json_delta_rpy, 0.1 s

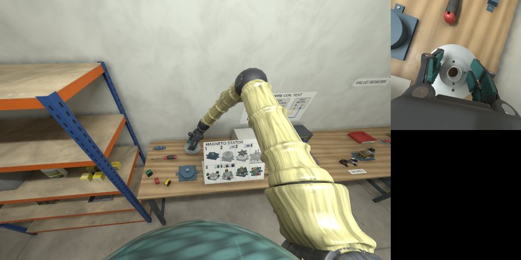R 837 -128 79, 1 45 -89, 100 -7 -2, 61. Base. Camera 133 -19 877, 73 -15 -66, -21 -98 0

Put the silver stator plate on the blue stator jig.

{"arm": {"position": {"x": -17.6, "y": 6.4, "z": 4.3}, "rotation": {"roll": -2.7, "pitch": 0.9, "yaw": -8.7}, "grip": 0.46}}
